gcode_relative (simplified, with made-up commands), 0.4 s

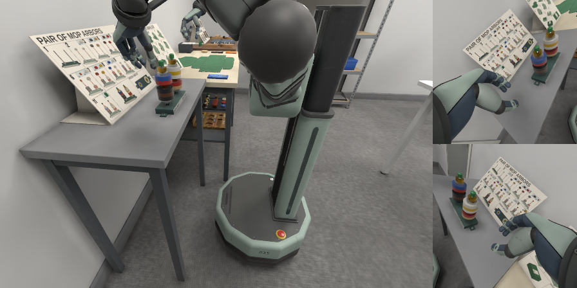R 400 -249 1040, -13 32 -94, 91 42 2, 28, tips 13 19 104, 20 60 105, 5 60 106, -8 34 55. L 402 262 1037, -15 -30 -94, -91 42 1, 29, tips 13 -19 104, 20 -60 105, 5 -60 105, -8 -34 56. Base. Camera 174 743 1150, 9 -81 -57, -99 -11 0

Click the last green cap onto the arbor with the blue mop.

M2
